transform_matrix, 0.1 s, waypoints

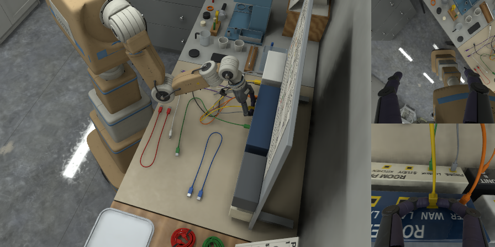R 338 -610 161, 32 -37 -87, 78 63 1, 10, tips 0 -14 129, 0 12 129. L 358 198 556, 0 0 -100, 0 -100 0, 126, tips 0 75 146, 0 -74 147. Base. Camera -298 -1099 1177, 31 48 -82, 82 -57 -3
right matrix: -0.540 0.780 0.316 0.338 0.685 0.625 -0.373 -0.610 -0.489 0.015 -0.872 0.161; gripper: 0.010; thumb: 0.000 -0.014 0.129; index: 0.000 0.012 0.129
left matrix: 1.000 0.001 -0.003 0.358 0.001 -1.000 0.001 0.198 -0.003 -0.001 -1.000 0.556; gripper: 0.126; thumb: 0.000 0.075 0.146; index: 0.000 -0.074 0.147
base: 0.000 0.000 0.000

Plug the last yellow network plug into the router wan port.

right matrix: -0.543 0.777 0.320 0.340 0.681 0.630 -0.374 -0.612 -0.492 0.015 -0.871 0.160; gripper: 0.000; thumb: 0.000 -0.012 0.128; index: 0.000 0.009 0.128
left matrix: 1.000 0.001 -0.002 0.359 0.001 -1.000 0.000 0.198 -0.002 0.000 -1.000 0.556
